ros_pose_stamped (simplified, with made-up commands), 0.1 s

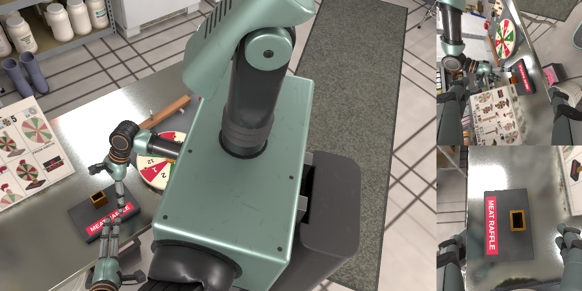R 438 -144 103, 25 33 -91, 79 -61 0, 126, tips 0 -85 140, 12 84 141, -12 84 141. L 298 59 247, 28 -77 -57, -19 54 -82, 126, tips 0 75 145, 12 -74 147, -12 -74 147. Base. Camera 40 304 1127, 8 -58 -81, -97 -25 8
right_pose: {position: {x: 0.4382, y: -0.1441, z: 0.1035}, orientation: {x: -0.878, y: -0.430, z: -0.188, w: 0.094}}
right_gripper: {position: 0.1261}
right_thumb: {thumb_x: 0.0000, thumb_y: -0.0851, thumb_z: 0.1395}
right_index: {index_x: 0.0115, index_y: 0.0836, index_z: 0.1406}
right_middle: {middle_x: -0.0115, middle_y: 0.0836, middle_z: 0.1406}
left_pose: {position: {x: 0.2976, y: 0.0586, z: 0.2473}, orientation: {x: -0.149, y: 0.873, z: -0.457, w: 0.080}}
left_gripper: {position: 0.1261}
left_thumb: {thumb_x: 0.0000, thumb_y: 0.0751, thumb_z: 0.1454}
left_index: {index_x: 0.0115, index_y: -0.0741, index_z: 0.1465}
left_middle: {middle_x: -0.0115, middle_y: -0.0741, middle_z: 0.1465}
base: {forward: 0.0000, left: 0.0000, turn_left: 0.000}

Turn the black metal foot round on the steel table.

right_pose: {position: {x: 0.4380, y: -0.1394, z: 0.0722}, orientation: {x: -0.876, y: -0.433, z: -0.188, w: 0.094}}
right_thumb: {thumb_x: 0.0000, thumb_y: -0.0849, thumb_z: 0.1396}
right_index: {index_x: 0.0115, index_y: 0.0840, index_z: 0.1402}
right_middle: {middle_x: -0.0115, middle_y: 0.0840, middle_z: 0.1402}
left_pose: {position: {x: 0.2979, y: 0.0588, z: 0.2472}, orientation: {x: -0.149, y: 0.873, z: -0.457, w: 0.080}}
